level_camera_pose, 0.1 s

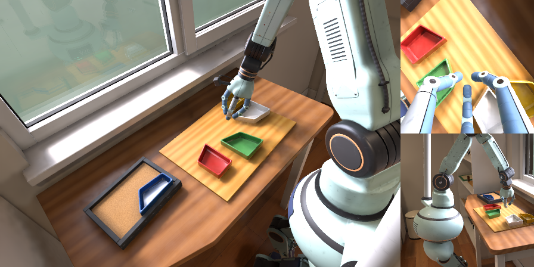R 62 590 668, -35 92 -15, 31 26 91, 21, tips 0 -19 147, 15 9 146, -16 10 147. Base. Camera 1505, -6 71 70, 100 8 0
R515647417465592485531526591021t500500500i500500500m500500500 B500500500

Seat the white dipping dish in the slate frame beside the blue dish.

R527649428472595491547522585021i499500500
